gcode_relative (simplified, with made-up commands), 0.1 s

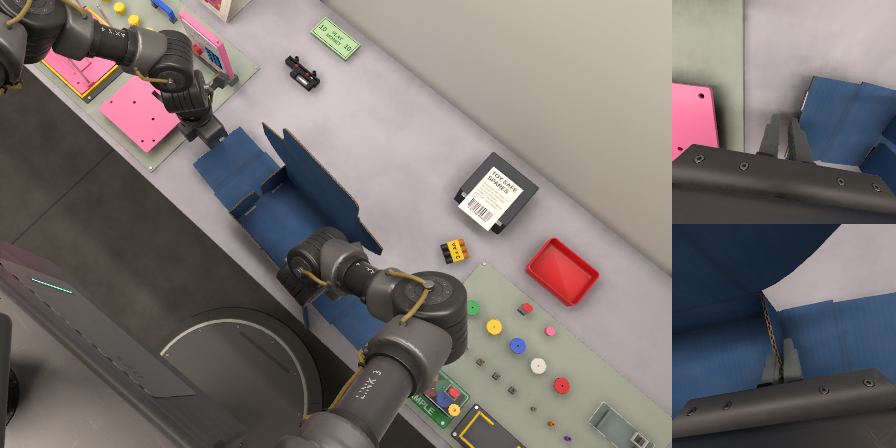R 427 -84 18, 40 -5 -92, -14 -99 0, 2. L 474 302 27, -1 -5 -100, -16 -99 5, 13. Base. Camera 244 -231 1222, 20 17 -97, 62 -79 -1

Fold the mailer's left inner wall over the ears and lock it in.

T1 G91 G1 X0.0 Y0.0 Z0.0 A0.0 B0.0 C0.0 S1.3
T2 G91 G1 X-0.5 Y-4.1 Z5.6 A-3.3 B-0.1 C0.0 S14.1
